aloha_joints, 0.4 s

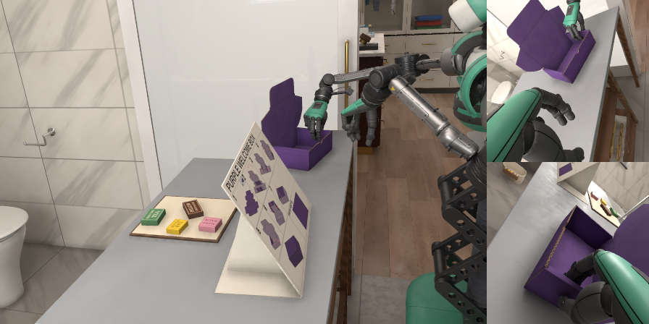R joints 82 43 -81 72 114 -59 -58, 588 -146 46, 3 8 -100, 24 97 8, 5, tips 15 39 123, 23 59 125, 7 59 125, -11 43 55, -22 42 51. L joints 16 67 14 129 90 -86 -8, 394 267 192, -2 1 -100, -70 71 2, 40, tips 15 -19 125, 24 -74 125, 7 -74 125, -10 -40 66, -21 -39 59. Torso joints 243. Base. Camera 299 1531 645, 32 -87 -38, -95 -31 -8
[0.282, 1.165, 0.236, 2.247, 1.577, -1.507, -0.134, 0.42, 0.015, -0.019, 0.125, 0.024, -0.074, 0.125, 0.007, -0.074, 0.125, -0.010, -0.040, 0.066, -0.021, -0.039, 0.059, 1.432, 0.749, -1.416, 1.262, 1.997, -1.026, -1.019, 0.05, 0.015, 0.039, 0.123, 0.023, 0.059, 0.125, 0.007, 0.059, 0.125, -0.011, 0.043, 0.055, -0.022, 0.042, 0.051, 0.243, 0.000, 0.000, 0.000]

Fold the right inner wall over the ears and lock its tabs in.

[0.282, 1.165, 0.236, 2.247, 1.577, -1.507, -0.134, 0.41, 0.015, -0.019, 0.125, 0.024, -0.074, 0.125, 0.007, -0.074, 0.125, -0.010, -0.040, 0.066, -0.021, -0.039, 0.059, 1.432, 0.748, -1.418, 1.261, 1.996, -1.026, -1.019, 0.13, 0.015, 0.033, 0.123, 0.023, 0.064, 0.125, 0.007, 0.064, 0.125, -0.011, 0.042, 0.056, -0.022, 0.042, 0.051, 0.243, 0.000, 0.000, 0.000]
